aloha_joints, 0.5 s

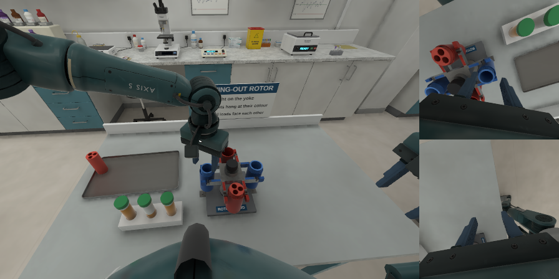R joints 103 104 -81 138 -76 106 -55, 240 -385 233, 0 0 -100, -100 -1 0, 53. L joints 112 10 -112 99 -70 71 49, 404 -13 168, 1 0 -100, 53 85 0, 51. Torso joints 447. Base. Camera 112 -6 521, 74 -5 -67, -7 -100 0
[1.952, 0.178, -1.949, 1.720, -1.229, 1.233, 0.856, 0.46, 1.790, 1.813, -1.416, 2.400, -1.327, 1.855, -0.959, 0.48, 0.447, 0.000, 0.000, 0.000]

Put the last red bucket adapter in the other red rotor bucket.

[1.975, 0.502, -2.044, 1.804, -1.278, 1.242, 0.614, 0.46, 1.790, 1.814, -1.417, 2.399, -1.328, 1.855, -0.960, 0.48, 0.447, 0.000, 0.000, 0.000]
